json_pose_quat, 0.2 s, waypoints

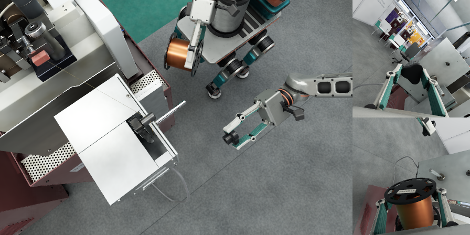R 423 209 907, 59 44 -68, 58 35 73, 88. L 472 481 891, 100 0 0, 0 -83 56, 54. Camera 670 471 1578, -13 -20 -97, -80 60 -2
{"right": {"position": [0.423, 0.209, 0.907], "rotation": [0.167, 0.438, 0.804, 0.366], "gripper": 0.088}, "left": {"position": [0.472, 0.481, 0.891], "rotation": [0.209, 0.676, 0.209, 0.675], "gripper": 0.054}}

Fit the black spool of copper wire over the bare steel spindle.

{"right": {"position": [0.420, 0.222, 0.912], "rotation": [0.143, 0.346, 0.855, 0.360], "gripper": 0.078}, "left": {"position": [0.471, 0.480, 0.892], "rotation": [0.209, 0.676, 0.208, 0.675], "gripper": 0.045}}
